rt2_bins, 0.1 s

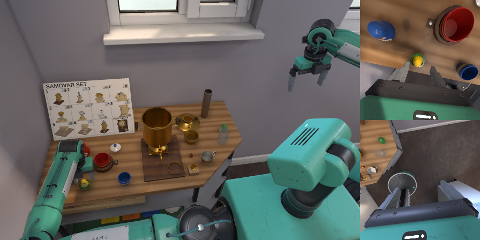R 473 -274 1270, -4 -18 -98, -2 -98 18, 110. L 444 629 877, 1 1 -100, 4 -100 -1, 57. Base. Camera -146 373 1786, 69 -17 -71, -19 -98 5

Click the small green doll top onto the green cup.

0 128 128 128 128 128 128 0 127 115 140 128 128 128 123 128 128 128
